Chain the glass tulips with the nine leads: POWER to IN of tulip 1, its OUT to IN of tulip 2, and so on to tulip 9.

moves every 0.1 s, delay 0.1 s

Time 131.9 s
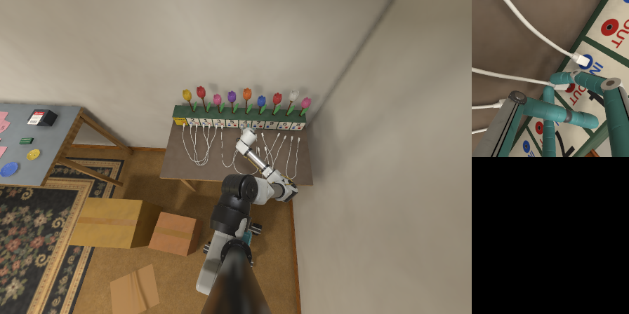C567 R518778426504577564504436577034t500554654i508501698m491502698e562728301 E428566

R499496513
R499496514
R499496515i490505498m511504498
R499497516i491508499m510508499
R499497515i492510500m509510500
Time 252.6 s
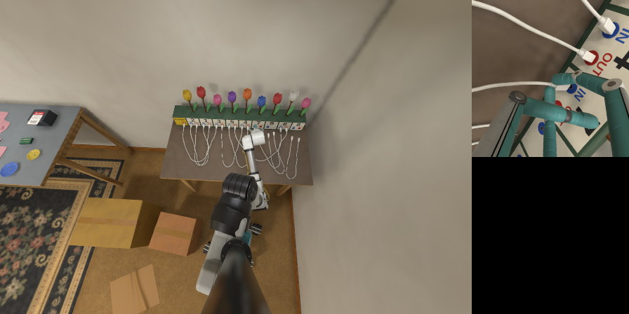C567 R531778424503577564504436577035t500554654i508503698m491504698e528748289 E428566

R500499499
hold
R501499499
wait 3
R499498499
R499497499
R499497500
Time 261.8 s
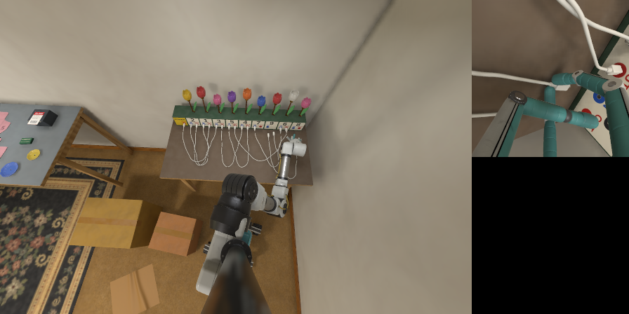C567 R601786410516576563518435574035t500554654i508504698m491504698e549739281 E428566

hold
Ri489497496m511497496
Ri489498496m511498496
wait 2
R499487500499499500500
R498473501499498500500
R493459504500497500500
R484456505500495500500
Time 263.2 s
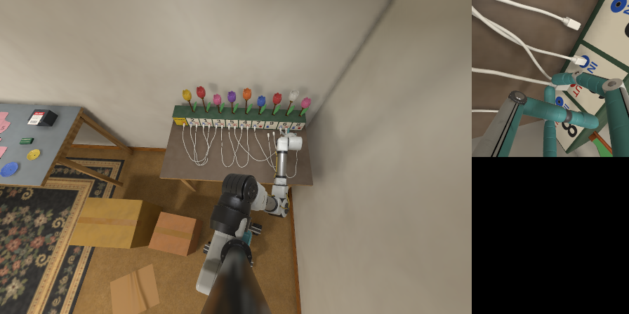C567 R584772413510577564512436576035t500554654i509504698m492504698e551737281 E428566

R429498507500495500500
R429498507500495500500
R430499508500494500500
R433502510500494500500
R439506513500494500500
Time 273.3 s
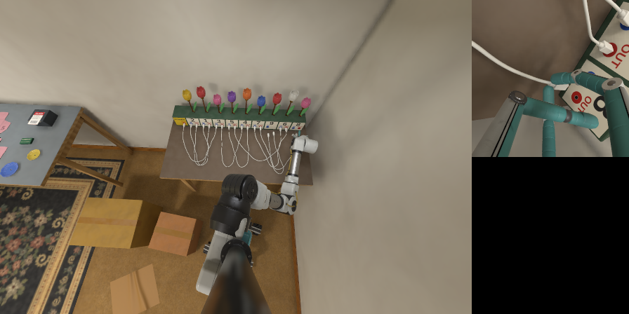C567 R607779414506577564508436576035t500554654i509502698m492502698e560731285 E428566

hold
hold
hold
hold
hold
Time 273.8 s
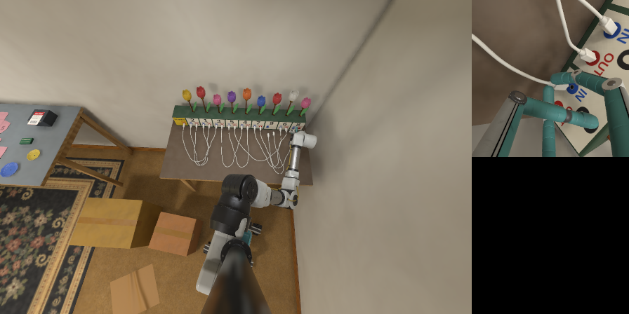C567 R604779420503577564504436577035t500554654i509502698m492502698e561730290 E428566

R498496501
R498495502i491498497
R498495502i491497497m510497496
R498496502
R499497502i491498498
R499498503
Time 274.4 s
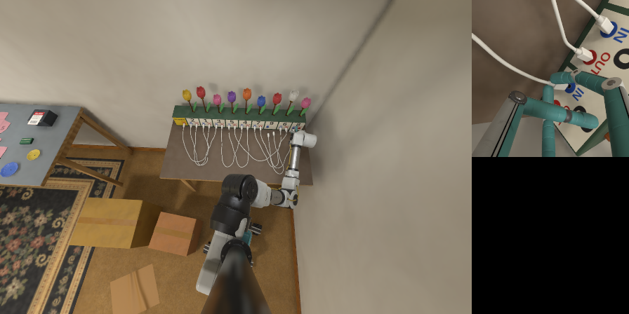C567 R604778421503577564504436577034t500554654i509501698m492501697e562729290 E428566

R499498503
R499498503
R499499503500499500500
R500499503
R500498506
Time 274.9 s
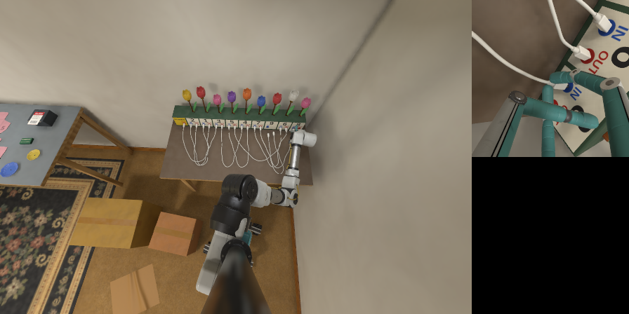C567 R604778422503577564504436577034t500554654i509500698m492501697e562729292 E428566

R499497510
R498496513
R498495516
R498495517i491505499m509502498
R498495518i492508500m508504499
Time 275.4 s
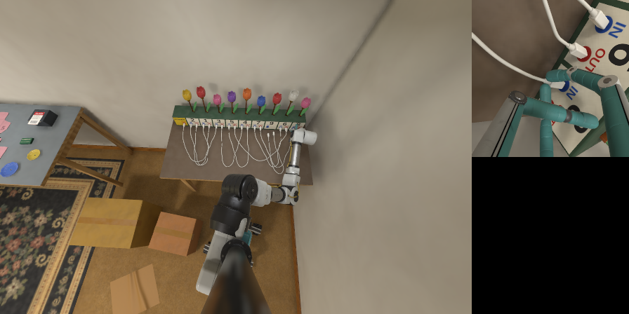C566 R604777425502577564504436577036t500554654i509495697m492497696e563728296 E428566

R498496515i493509501
R497497510i495512502m508508500
R498500498i496515503m507510501
R498503487i491511500m510507499
R498503485
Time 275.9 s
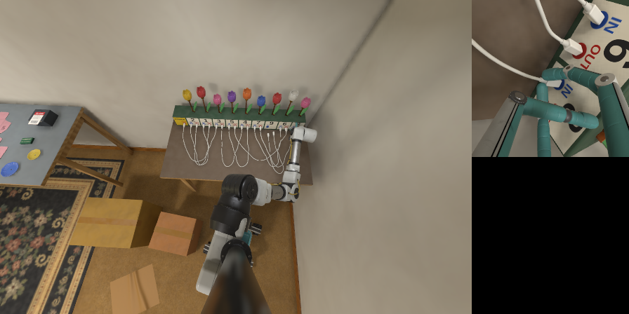C566 R605777429502578563504437577040t500554654i509489696m491492695e564727300 E428566

hold
Ri490501497m511498496
Ri491497496m511495495
Ri491495496
hold
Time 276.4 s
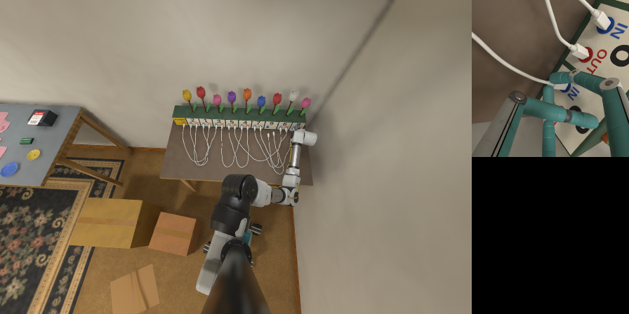C567 R604778424503577564504436577034t500554654i508500698m491502698e563728293 E428566

Ri513508500m487508500
Ri512509500m487509501
Ri513509500m486510501
Ri503505501m496504502
Ri498501502m502500502
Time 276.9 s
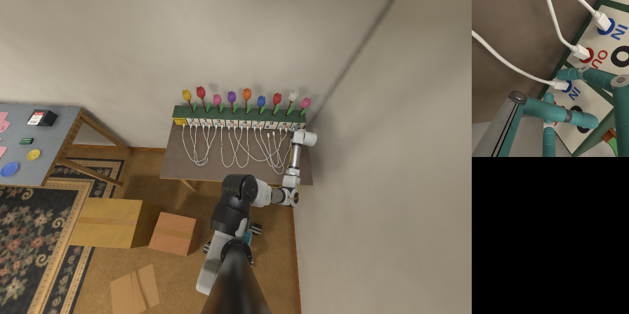C567 R604778423502577564504436577050t500554654i519507698m481509697e562728292 E428566

Ri496500502m505499502
hold
Ri498500500
hold
hold
R497489495
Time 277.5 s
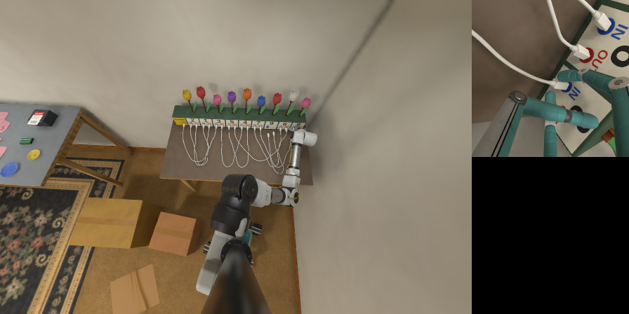C567 R604778423502577564504436577047t500554654i516509700m484509700e563728293 E428566

R492480492500499500500
R477478490
R461483492e488511490
R446491494500498500500e480518492
R439495497e476520493
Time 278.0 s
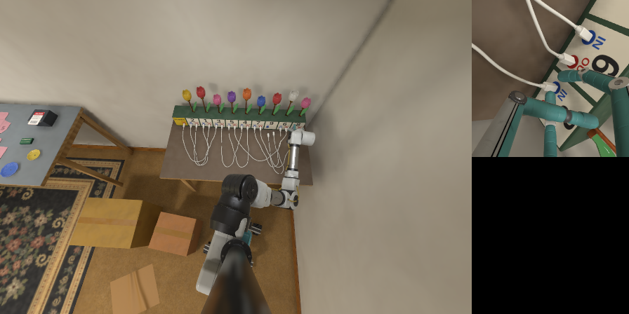C567 R597772421502577564503436577047t500554654i516509700m484509700e562729289 E428566

R437497497501498499500
R439498498
R446499498
R455499498500499500500
R471499498
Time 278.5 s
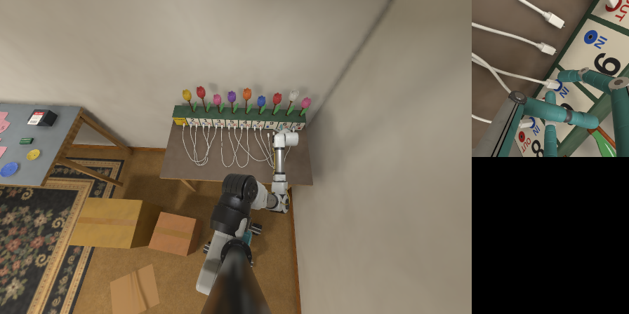C567 R574771420502576565501435576047t500554654i516509700m484509700e552737285 E428566

R485498499
hold
hold
hold
hold
R499509499
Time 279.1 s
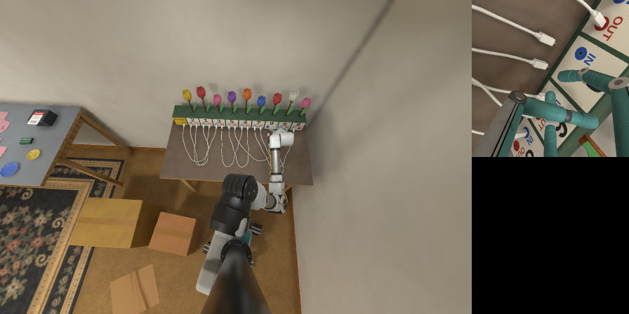C567 R568771419501576564501436576047t500554654i516509700m484509700e550738285 E428566

R499519499
R499529499
R499532499500499500500
R499531499
R499527499
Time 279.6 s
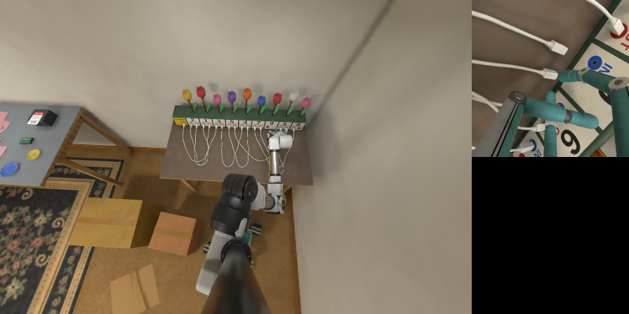C567 R569780419500577564500436577047t500554654i516509700m484509700e548740284 E428566

R498517499
R498509499
R499502499
hold
hold
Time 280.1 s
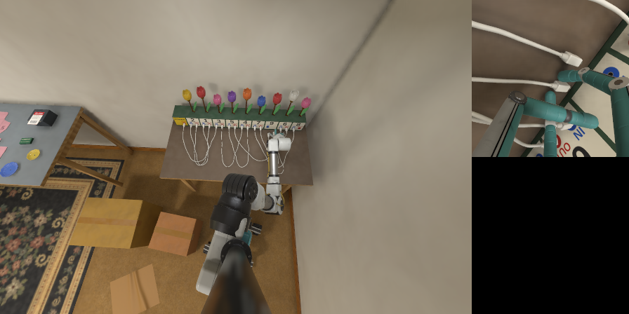C567 R568787419500576564500436576047t500554654i516509700m484509700e546741283 E428566

Ri496498501m504498501
Ri492496498m508495498
Ri492496498m508495498
Ri491494497m509494497
Ri491494496m509494496
Ri491494496m509494496
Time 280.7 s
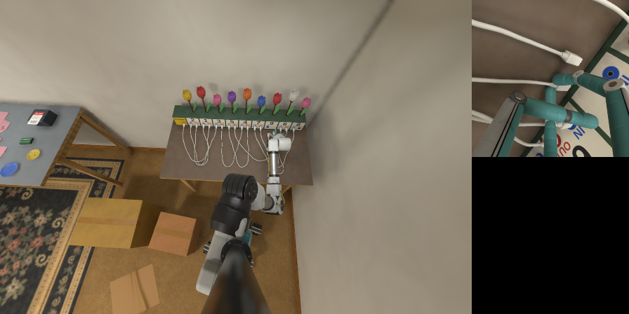C567 R569786419500576565500435576036t500554654i509505698m491505698e546741283 E428566

hold
Ri490497496m510496496
Ri489498496m510497496
Ri489499496m511498496
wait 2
R499488496
R500475492e504497499
R504462489
R508458488500502500500
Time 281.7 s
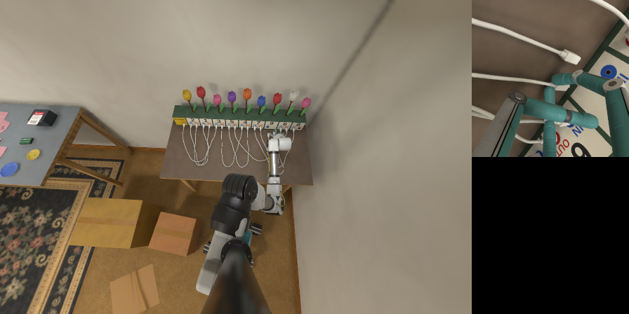C567 R569784418500577564500436577035t500554654i508504698m491503698e547740282 E428566

R516466490500508501500
R524477493500516501500
R532488496500521500500
R537494497500524500500
R540497498500525499500
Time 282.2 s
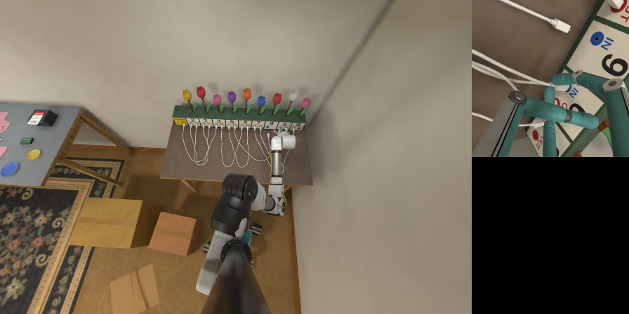C567 R576772415508577564511436576035t500554654i508504698m491503698e547740282 E428566

R541498499500525500500
R542499500500524499500
R543499500500522499500
R545500500500516499500
R547501500
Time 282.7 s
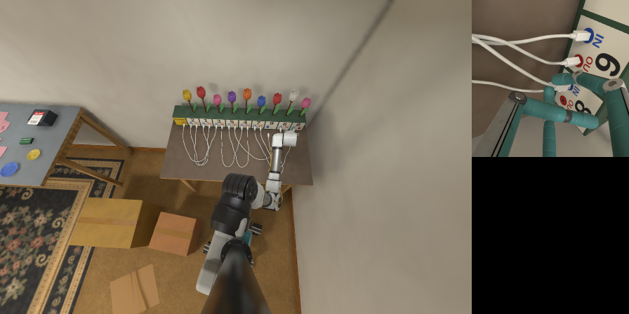C567 R595772415529577557535436568035t500554654i508504698m491503698e543742290 E428566

R549501500
R548501499
R541502499500499500500
R531503499500495500500
R519503499500489500500
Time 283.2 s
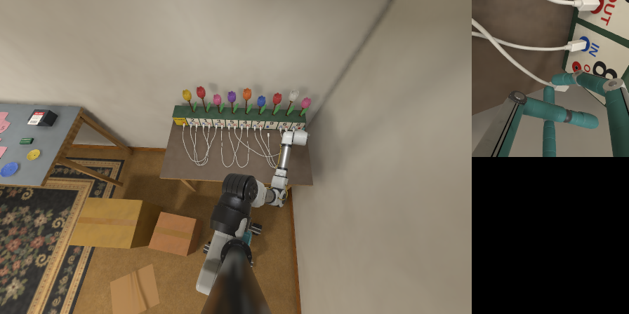C567 R614773415533577555540436566035t500554654i508504698m491503698e550738294 E428566

R509503499500482499500
R501504499500478499500
R496505499500476500500
R493505501501475500500
R493505502501476500500e522481500
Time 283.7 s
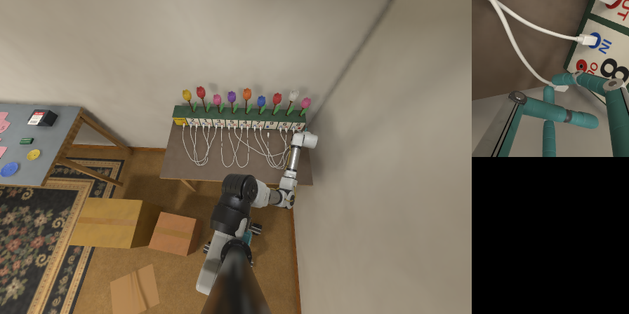C567 R619775415522577560526436572035t500554654i508504698m491502698e559731290 E428566

R494505507500480500500e517484509
R495504512500486500500
R496502511500492500500
R497501507
R499499502
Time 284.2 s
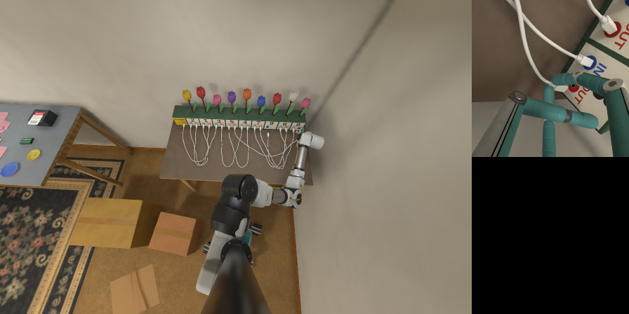C567 R615778419504577564505436577035t500554654i508504698m491502698e565726292 E428566

hold
hold
hold
R496497501
R494496502
R494496503
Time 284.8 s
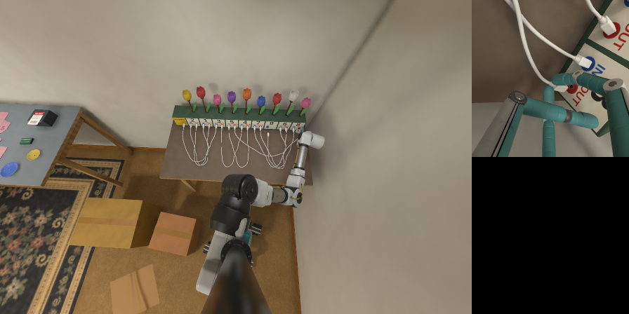C567 R615778420503577564504436577035t500554654i508504698m491502698e566725292 E428566

hold
R498498502
R499498503
R499498503
R499498503
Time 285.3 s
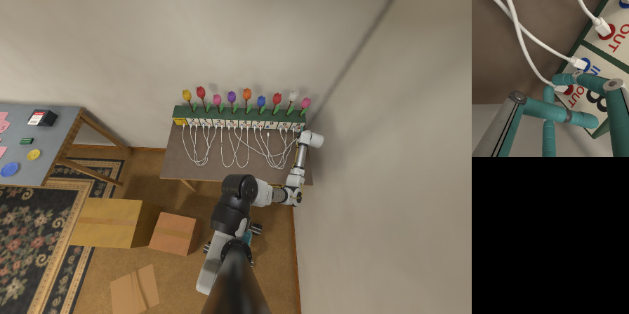C567 R614778421503577564504436577035t500554654i508504698m491502698e566725293 E428566

R501498503500499500500
R503499504
hold
hold
R500498502
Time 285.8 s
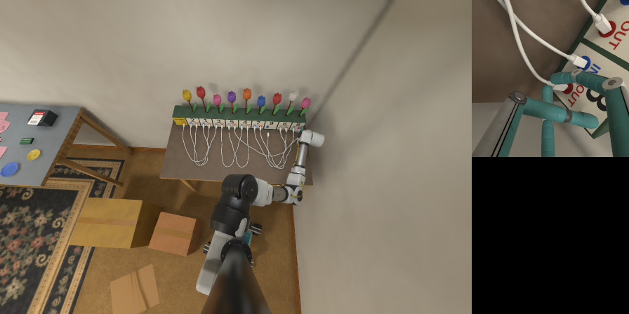C567 R615778422503577564504436577034t500554654i509501697m492500697e566724295 E428566

hold
hold
hold
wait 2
R499498497
R499498493501500500500
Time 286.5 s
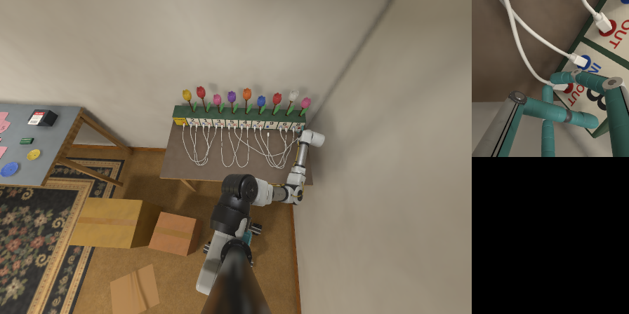C566 R615778422503577564504436577034t500554654i509501697m492500697e567724296 E428566

R500498492
hold
hold
hold
hold
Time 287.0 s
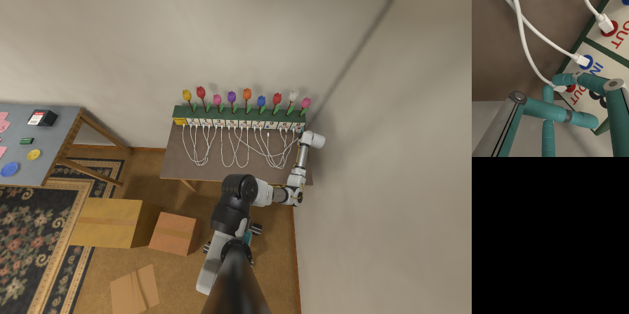C567 R615778420503576564504435576035t500554654i508504698m492501697e566725293 E428566

R497499498
R497499497500500499500
R497499497
hold
hold
